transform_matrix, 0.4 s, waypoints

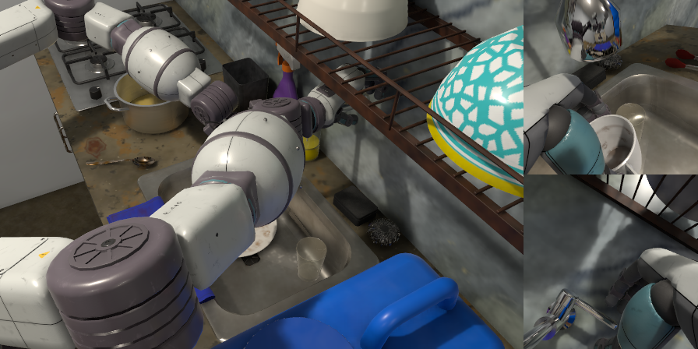R 962 -201 453, 72 11 -69, 68 11 73, 48, tips 21 24 153, 30 92 154, 6 92 154. L 779 -125 193, -20 -36 -91, -86 51 -1, 73, tips 22 -10 153, 30 -103 155, 6 -103 154. Camera 392 -799 1017, 35 63 -69, 88 -48 1
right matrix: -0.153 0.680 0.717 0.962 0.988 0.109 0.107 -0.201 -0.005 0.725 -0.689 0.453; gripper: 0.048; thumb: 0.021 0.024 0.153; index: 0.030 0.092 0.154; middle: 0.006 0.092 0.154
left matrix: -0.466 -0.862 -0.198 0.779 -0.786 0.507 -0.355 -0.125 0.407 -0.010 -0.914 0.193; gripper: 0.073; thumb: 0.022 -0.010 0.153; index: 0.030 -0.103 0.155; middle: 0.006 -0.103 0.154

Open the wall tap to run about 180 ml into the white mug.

right matrix: -0.148 0.678 0.720 0.973 0.989 0.105 0.105 -0.203 -0.004 0.727 -0.686 0.422; thumb: 0.022 0.024 0.153; middle: 0.006 0.092 0.155
left matrix: -0.466 -0.862 -0.199 0.779 -0.785 0.507 -0.355 -0.125 0.407 -0.010 -0.913 0.194; gripper: 0.058; thumb: 0.024 -0.035 0.151; index: 0.030 -0.086 0.153; middle: 0.006 -0.094 0.153
